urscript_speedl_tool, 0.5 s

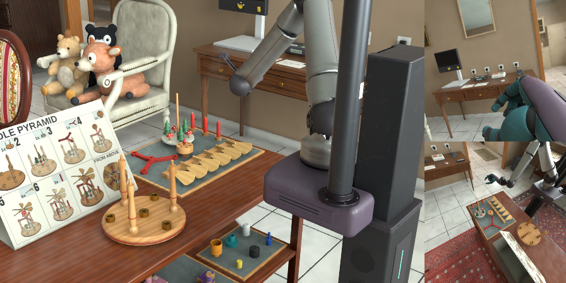R 101 519 1763, -31 48 82, 73 -43 53, 14, tips 15 26 125, 15 66 125, 7 44 75, -10 40 66, -21 39 60. Base. Camera 790, 0 40 92, 100 -1 0

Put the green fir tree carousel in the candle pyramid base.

speedl(in_tool([-0.005, -0.177, 0.094, 0.30, -0.41, 0.21]), a=5)
rq_move(217)
set_thumb([0.000, 0.000, 0.000])
set_index([0.000, 0.000, 0.000])
set_middle([0.000, 0.000, 0.000])
set_ring([0.000, 0.000, 0.000])
set_little([0.000, 0.000, 0.000])
set_base([0.000, 0.000, 0.000])
